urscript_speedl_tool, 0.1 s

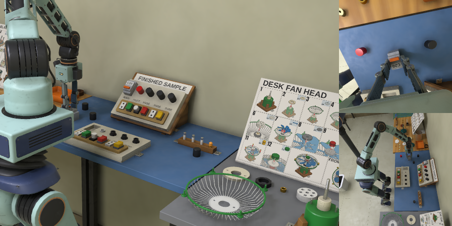R -365 657 1754, 0 100 0, 47 0 88, 35. Base. Camera 704, 2 35 94, 100 -5 0

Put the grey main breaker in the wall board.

speedl(in_tool([-0.022, -0.005, -0.107, 0.00, 0.00, -0.35]), a=5)
rq_move(254)
set_base([0.000, 0.000, 0.00])
